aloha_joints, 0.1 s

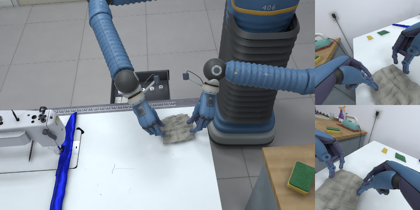R joints 115 82 -115 105 109 -41 12, 680 -487 159, -10 43 -90, 98 18 -2, 10, tips 17 24 144, 15 65 143, 6 34 82, -9 31 71. L joints 85 -2 -83 95 34 -85 113, 663 -375 154, 7 -44 -90, -98 -18 1, 11, tips 17 -24 144, 15 -65 142, 6 -34 82, -9 -32 71. Torso joints 231. Camera 1383 -429 1148, -64 -6 -77, -3 100 -5
[1.477, -0.031, -1.456, 1.651, 0.595, -1.482, 1.976, 0.09, 0.017, -0.024, 0.144, 0.015, -0.065, 0.142, 0.006, -0.034, 0.082, -0.009, -0.032, 0.071, 2.008, 1.426, -2.001, 1.841, 1.895, -0.711, 0.208, 0.09, 0.017, 0.024, 0.144, 0.015, 0.065, 0.143, 0.006, 0.034, 0.082, -0.009, 0.031, 0.071, 0.231]

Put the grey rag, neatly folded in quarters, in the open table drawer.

[1.488, -0.039, -1.497, 1.661, 0.598, -1.474, 2.020, 0.09, 0.015, -0.018, 0.142, 0.015, -0.065, 0.142, 0.006, -0.034, 0.083, -0.009, -0.032, 0.071, 1.996, 1.440, -2.015, 1.873, 1.856, -0.684, 0.231, 0.09, 0.015, 0.018, 0.143, 0.015, 0.065, 0.143, 0.006, 0.034, 0.081, -0.009, 0.031, 0.071, 0.230]
